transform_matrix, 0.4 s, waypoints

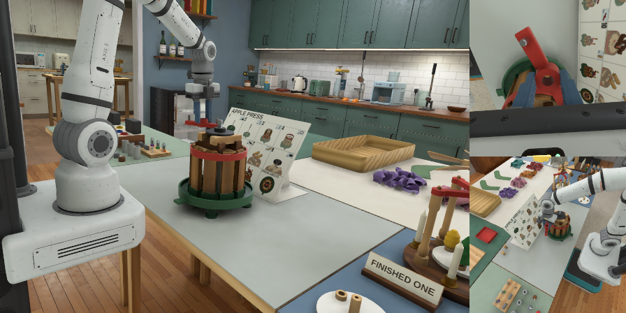R 475 120 252, 6 1 -100, 100 0 6, 33. Base. Camera -151 -797 428, 63 73 -26, 77 -63 7
matrix: -0.004 0.998 0.058 0.475 1.000 0.003 0.007 0.120 0.007 0.058 -0.998 0.252; gripper: 0.033
base: 0.000 0.000 0.000

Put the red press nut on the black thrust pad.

matrix: -0.007 0.999 0.044 0.458 1.000 0.007 -0.004 0.023 -0.004 0.044 -0.999 0.316; gripper: 0.025
